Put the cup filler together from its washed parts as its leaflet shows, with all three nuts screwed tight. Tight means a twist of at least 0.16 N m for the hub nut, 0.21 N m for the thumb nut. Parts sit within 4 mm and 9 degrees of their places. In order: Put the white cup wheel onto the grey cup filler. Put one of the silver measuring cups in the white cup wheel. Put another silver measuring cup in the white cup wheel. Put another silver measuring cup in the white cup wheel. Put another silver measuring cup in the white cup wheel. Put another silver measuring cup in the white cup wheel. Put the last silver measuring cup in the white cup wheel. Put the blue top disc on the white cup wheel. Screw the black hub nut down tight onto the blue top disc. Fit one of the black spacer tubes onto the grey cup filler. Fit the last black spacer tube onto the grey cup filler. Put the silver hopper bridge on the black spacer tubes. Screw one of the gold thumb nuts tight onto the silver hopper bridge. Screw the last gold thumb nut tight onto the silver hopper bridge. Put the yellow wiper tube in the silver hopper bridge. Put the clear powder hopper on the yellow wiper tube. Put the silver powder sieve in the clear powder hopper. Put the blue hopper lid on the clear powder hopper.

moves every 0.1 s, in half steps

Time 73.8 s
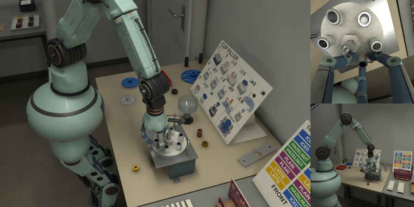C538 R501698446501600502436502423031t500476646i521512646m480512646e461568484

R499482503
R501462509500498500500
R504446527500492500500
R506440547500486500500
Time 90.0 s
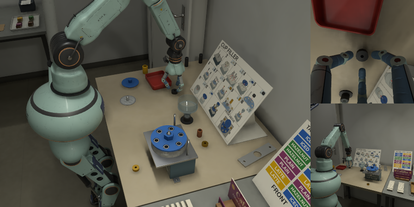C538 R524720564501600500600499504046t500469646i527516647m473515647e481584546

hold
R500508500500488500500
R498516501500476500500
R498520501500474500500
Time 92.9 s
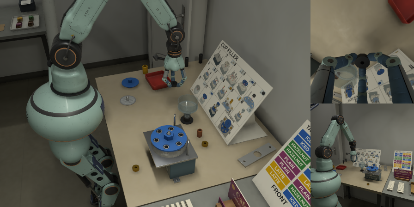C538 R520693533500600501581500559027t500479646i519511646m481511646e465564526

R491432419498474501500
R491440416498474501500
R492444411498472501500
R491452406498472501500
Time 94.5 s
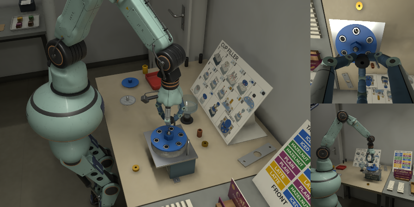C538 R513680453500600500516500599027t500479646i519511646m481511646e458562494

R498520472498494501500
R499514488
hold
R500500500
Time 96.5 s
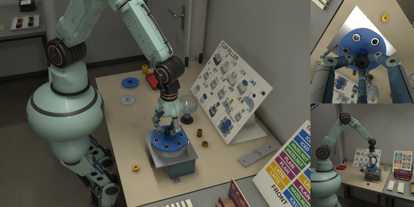C538 R512687449500600499457501590027t500479646i518511646m481511646e461566490

R501504497500608500500
R501504497500614500500
R500502500500614500500
R500504500502614499500
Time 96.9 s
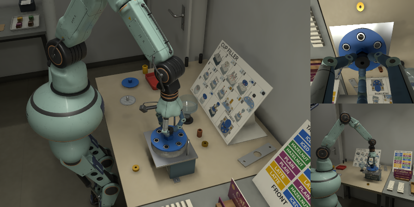C538 R512687449500600499529501596027t500479646i519511646m481511646e462566490

R501504497502612499500
R501502497500612500500
R502502499500614500500
R502502499500616500500
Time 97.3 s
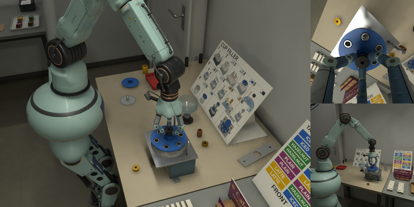C538 R512687449500600499594500534027t500479646i519511646m481511646e462566490

R501502497500614500500
R501502497499614498500
R499502498501612497500
R499502498501614497500
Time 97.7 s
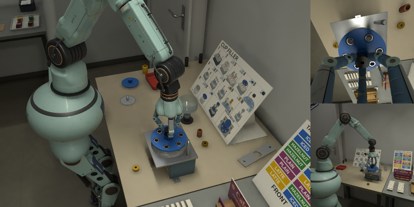C538 R512687449500600499588499453027t500479646i519510646m482511646e462566490

R501502497500612500500
R501502497500614500500t500514493i481491491m516488491
R501502497500612500500
R501502497499612498500
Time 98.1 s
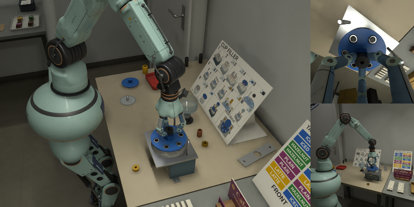C538 R512687449500600499523499403027t500478646i519510646m481510646e462566490

R499502498499614498500
R499502498501612497500
R499502498502612499500
R499502498500612500500
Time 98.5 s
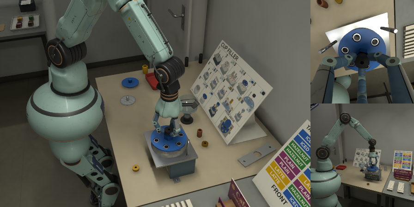C538 R512687449500600500443500418027t500478646i519510646m481510646e462566490

R500502500500612500500
R500502500500612500500
R499502498500612500500
R501502497499612498500
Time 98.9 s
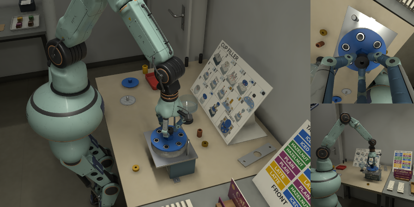C538 R512687449500600500401500487027t500478646i518510646m481510646e462566490

R502502499499610498500
R500502500500604500500i484491492
R499502498500564500500
R501502497500524500500
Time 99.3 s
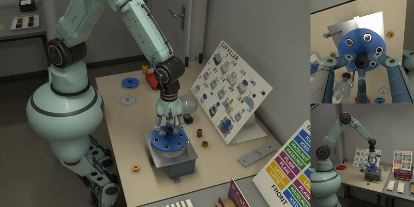C538 R512687449500600499411501546027t500478646i518511646m480510646e462566490

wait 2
Rt500511495i488493494m514492493
Rt500504498i496497498m505497498
Rt500499500i501500500m499500500
Rt500497500i503501500m498501500
R500502500t500495500i504502500m497502500
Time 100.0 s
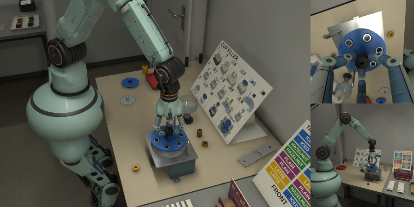C538 R512687449500600499411500546032t500476646i520512646m478511646e462566490

hold
Rt500498500m498501500
Rt500499500i503501500m498501500
Rt500499501i502501500m499501500
Ri502501500m499502500
hold
Rt500499500
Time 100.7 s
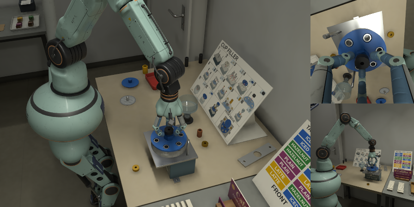C538 R512687449500600499411501546041t500472646i525514646m475514646e462566490

hold
Rt500498500i501501500m499501500
R500498500
R503496501502492499500
R503498501502454499500i501500500
R500500500500412500500
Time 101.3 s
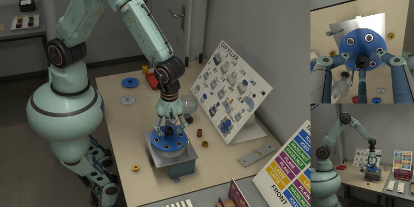C538 R513687449501600500405501533044t500470646i526515646m474515646e462566490

R500500500500392500500
R500500500500390500500
R500500500500388500500
R500500500500390500500
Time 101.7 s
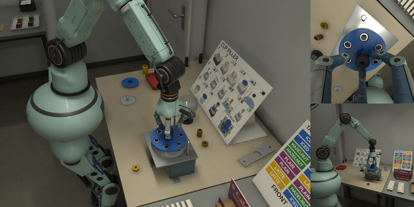C538 R513687449500600500412500452044t500470646i526515646m474515646e462566490

R500500500499390498500
R500500500499390498500
R500500500500390500500
R500500500500390500500
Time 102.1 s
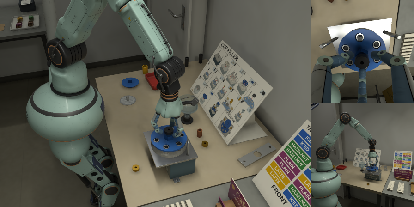C538 R513687449500600500476500403044t500470646i526515646m474515646e462566490

R500500500500390500500
R500500500500390500500
R500500500499388498500
R500500500499388498500
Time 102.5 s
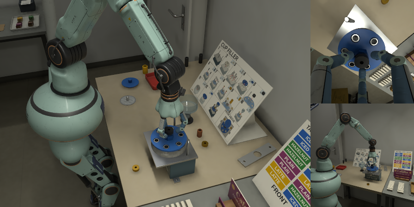C538 R513687449501600500556500417044t500470646i526515646m474515646e462566490

R500500500498390501500
R500500500498390501500
R500500500500390500500
R500500500500390500500
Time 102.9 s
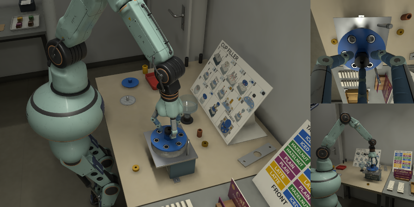C538 R513687449500600500599500486044t500470646i526515646m474515646e462566490

R500500500500390500500
R500500500500390500500
R500500500499390498500
R500500500499388498500
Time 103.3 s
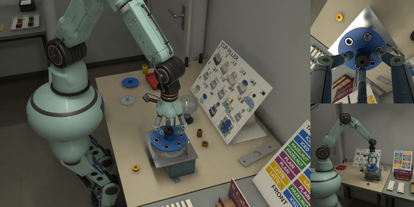C538 R513687449501600500576499565044t500470646i526515646m474515646e462566490

R500500500498390501500
R500500500498390501500
R500500500500390500500
R500500500499388498500t500506500i495498500m505497500
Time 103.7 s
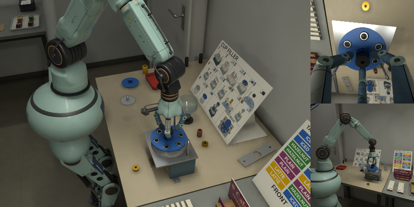C538 R513687449500600500503500600044t500470646i526515646m474515646e462566490

R500500500499390498500t500512500i490495500m510494500
R500500500500398500500i490494500
R500500500500436500500t500503499i495497499m505497499
Rt500507496i489493494m511494494
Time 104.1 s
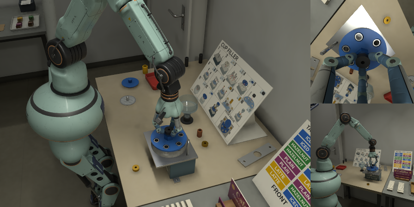C538 R513687449500600500439500579030t500478647i520513647m480511647e462566490

Rt500513493i483489490m518490490
R500500500500500500500t500514493i483489490m518491490
hold
R500500500500508500500t500513494i484489491
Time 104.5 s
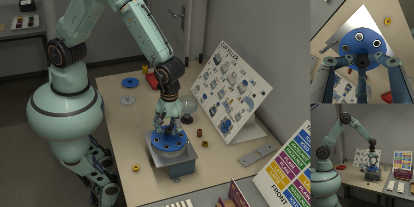C538 R513687449500600501438500579027t500479646i519512646m481510646e462566490

R500500500500546500500
R500498500500588500500
R500498500500608500500
R500500500500610500500
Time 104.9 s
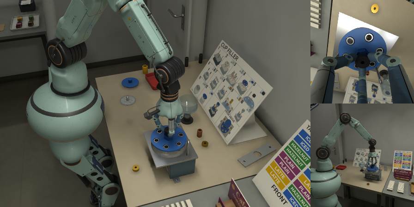C538 R513687449501600500498500600027t500479646i520511646m482511646e462566490

R500498500500612500500
R500498500501612502500
R500498500501612502500
R500498500500610500500
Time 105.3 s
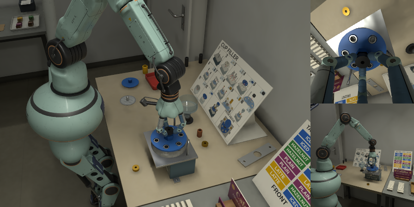C538 R513687449500600500573500568027t500479646i520510646m482511646e462566490

R500498500500612500500i482491490m515490491
R500498500502612499500
R500498500502612499500
R501498502500610500500
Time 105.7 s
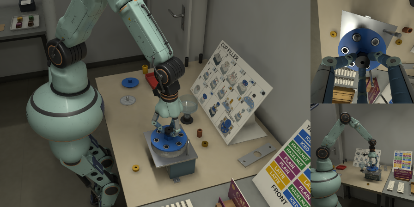C538 R512687449500600500600500502027t500479646i520511646m482510646e462566490

R501498502500612500500
R502498499500612500500
R502498499500612500500
R502498499500612500500
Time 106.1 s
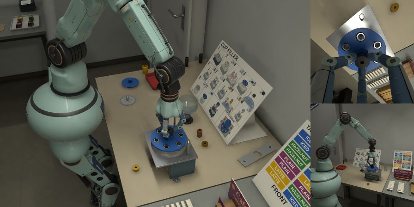C538 R512687449500600500560500420027t500478646i519511646m481510645e462566490

R502498499502610499500
R502498499502610499500
R502498499500612500500
R502498499500614500500
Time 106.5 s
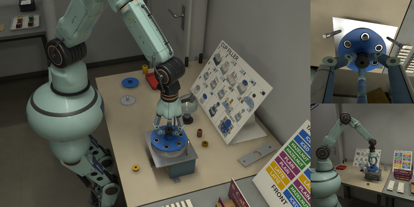C538 R512687449500600500481500402027t500478646i519511645m481510646e462566490

R502498499500610500500
R502498499500610500500
R502498499500610500500i484490492m517492492
R502498499500614500500
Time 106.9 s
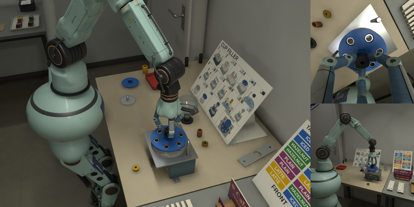C538 R512687449500600501415501448027t500478646i519511646m481510646e462566489

R502498499500614500500
R502498499500612500500t500510496i488492494m513493494
R500498500500610500500t500503499i495497498m504497498
R500498500500602500500t500498500i501500500m499500500
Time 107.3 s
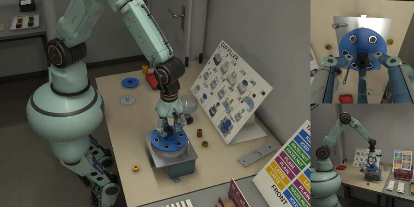C538 R513687449501600500404501528029t500478646i520511646m481511646e462566490

R502498499500564500500t500497500i502502500m497501500
R502498499500524500500t500496500i503502500m496502500
hold
hold
R498502501t500498500i501501500
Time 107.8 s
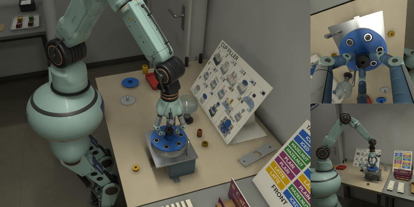C538 R513687449501600500411501546037t500474646i523513646m477513646e462566490

R498502501500492500500t500498500i502501500m499501500
R500502500500454500500
R500500500498412501500t500499500m499501500
R500500500498394501500
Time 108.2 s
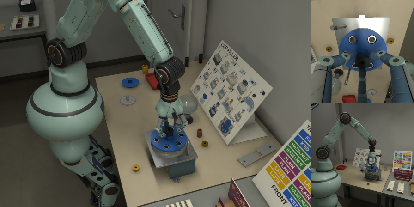C538 R513687449500600500401500514040t500472646i525514646m476514646e462566490

R500500500500390500500
R499500498500390500500
R499500498500388500500
R500500500500388500500t500499500
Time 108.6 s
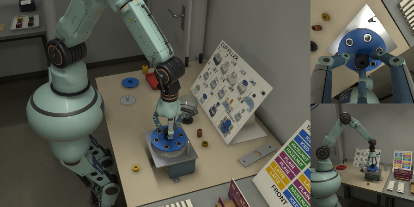C538 R513687449500600500423500436041t500472646i525514646m475514646e462566490

R500500500500390500500
R500500500500388500500
R500500500500390500500
R500500500499390498500
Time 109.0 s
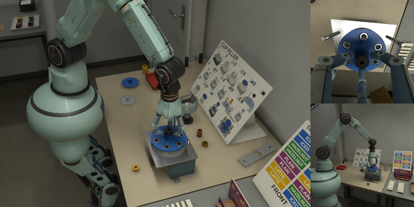C538 R513687449500600500496500400042t500471646i525514646m475514646e462566490

R500500500500388500500
R500500500500390500500
R500500500500390500500
R500500500500390500500
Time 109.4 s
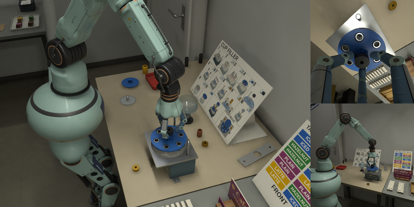C538 R512687449500600500572500430042t500471646i525514646m475514646e462566490

R500500500500390500500
R500500500500390500500
R500500500500388500500
R500500500499388498500
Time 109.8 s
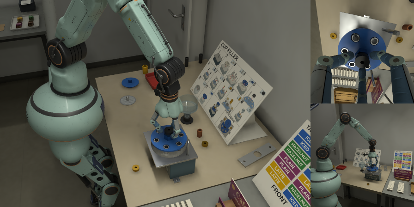C538 R512687449500600500600500507042t500471646i525514646m475514646e462566490

R500500500499390498500
R501500502498390501500
R501500502498392501500
R500500500500390500500
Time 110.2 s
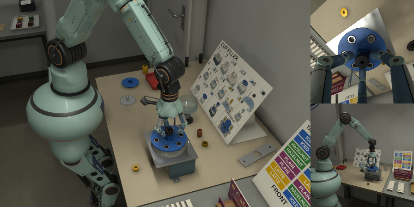C538 R513687449500600500562500578042t500471646i525514646m475514646e462566490

R499500498500388500500
R500500500499388498500
R500500500499390498500t500505500i495498500m504497500
R500500500498390501500t500511500i491495500m509495500
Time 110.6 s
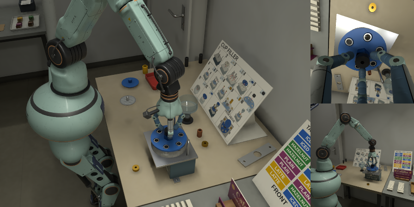C538 R513687449501600500484500599040t500472646i524514646m476514646e462566490

R500500500498396501500t500504500i498499500m502499500
R500500500500436500500t500503499i494496498m506497498
R500500500t500507496i488492493m512493494
Rt500513494i481489490m518490491
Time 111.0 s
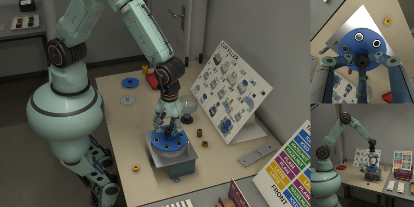C538 R512687449500600500438500579029t500477646i519512646m480511646e462566490

hold
Ri483490492
hold
R502498499
Ri484490491
R502498499
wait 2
R502498499500546500500
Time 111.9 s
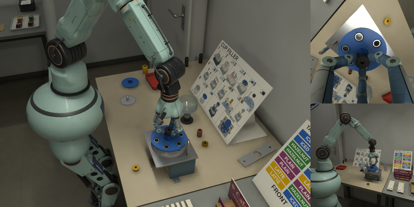C538 R513687449500600500442500581028t500478645i519511646m481511645e462566490

R502498499500592500500
R502498499500610500500
R502496499500612500500
R501496497500612500500i482491491m514490492
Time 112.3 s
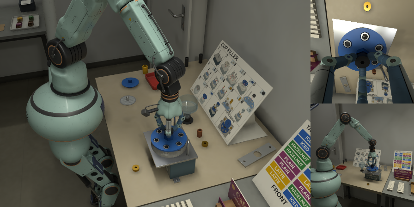C538 R513687449500600500519500598028t500478645i520510646m482511645e462566490

R501498497500612500500
R502498499500614500500
R502496499500614500500
R502496499500612500500
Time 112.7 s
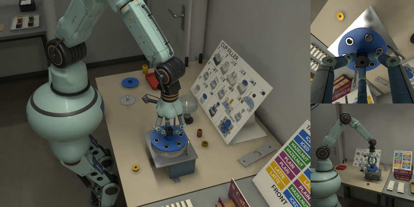C538 R513687449500600500586500551028t500478645i520510646m482511645e462566490

R502498499500610500500
R502498499500610500500
R502496499500612500500
R502496499502612499500
